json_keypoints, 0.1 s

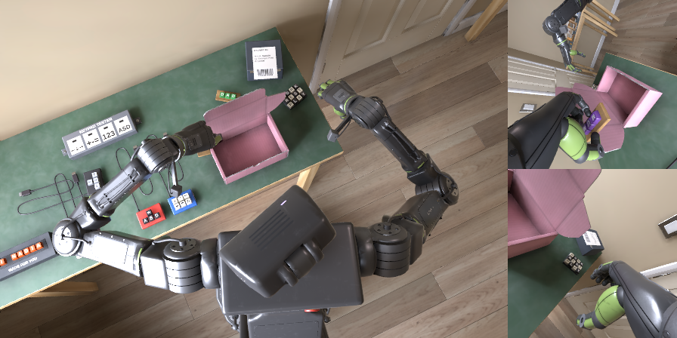R 492 -198 137, 16 -13 -98, 81 58 5, 73, tips 15 3 125, 21 91 126, 4 91 125, -12 92 122, -28 93 108. L 393 195 208, 47 10 -88, -19 98 1, 19, tips 17 -23 107, 18 -69 107, 6 -44 64, -10 -43 56, -22 -42 51. Base. Camera -19 60 1349, 26 0 -96, -8 -100 -2
{"right": {"points": [472.7, -181.6, 254.1, 454.6, -224.7, 134.3, 529.7, -170.7, 139.3], "thumb": [15.1, 3.0, 124.8], "index": [21.0, 90.8, 125.6], "middle": [4.1, 90.6, 125.3], "ring": [-12.4, 91.7, 121.7], "little": [-28.0, 93.0, 107.9]}, "left": {"points": [337.3, 183.5, 314.0, 389.4, 214.6, 208.6, 397.0, 176.2, 208.3], "thumb": [17.0, -22.8, 106.7], "index": [17.6, -69.4, 107.4], "middle": [6.1, -44.5, 63.5], "ring": [-10.0, -42.7, 56.5], "little": [-21.9, -41.8, 51.4]}, "base": [0.0, 0.0, 0.000]}

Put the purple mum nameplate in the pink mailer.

{"right": {"points": [473.3, -181.7, 253.9, 455.1, -224.8, 134.1, 530.3, -170.6, 139.1], "thumb": [15.1, 2.8, 124.9], "index": [21.0, 90.9, 125.6], "middle": [4.1, 90.7, 125.3], "ring": [-12.5, 91.5, 121.7], "little": [-28.0, 93.5, 107.7]}, "left": {"points": [340.9, 146.1, 276.0, 392.0, 173.0, 170.1, 398.2, 149.7, 169.9], "thumb": [16.8, -25.5, 105.5], "index": [18.2, -64.5, 105.7], "middle": [6.0, -44.5, 63.4], "ring": [-10.1, -42.7, 57.0], "little": [-21.3, -41.1, 52.1]}, "base": [0.0, 0.1, 0.000]}
